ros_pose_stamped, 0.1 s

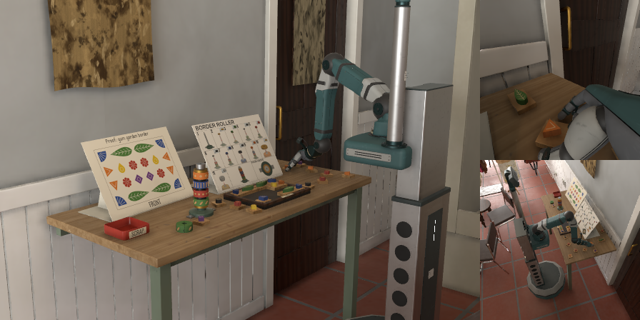R 604 -107 17, 60 37 -71, 53 -85 0, 35, tips 15 12 124, 15 81 125, 6 44 73. Base. Camera -993 2074 674, 64 -74 -23, -75 -66 0
pose: {position: {x: 0.6042, y: -0.1075, z: 0.0168}, orientation: {x: -0.888, y: -0.254, z: -0.368, w: 0.105}}
gripper: {position: 0.0351}
thumb: {thumb_x: 0.0151, thumb_y: 0.0123, thumb_z: 0.1244}
index: {index_x: 0.0151, index_y: 0.0811, index_z: 0.1250}
middle: {middle_x: 0.0059, middle_y: 0.0435, middle_z: 0.0729}
base: {forward: 0.0000, left: 0.0000, turn_left: 0.000}

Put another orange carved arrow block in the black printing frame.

pose: {position: {x: 0.6042, y: -0.1074, z: 0.0295}, orientation: {x: -0.888, y: -0.254, z: -0.368, w: 0.105}}
gripper: {position: 0.0354}
thumb: {thumb_x: 0.0151, thumb_y: 0.0116, thumb_z: 0.1243}
index: {index_x: 0.0150, index_y: 0.0812, index_z: 0.1250}
middle: {middle_x: 0.0060, middle_y: 0.0437, middle_z: 0.0744}
base: {forward: 0.0001, left: 0.0000, turn_left: 0.000}
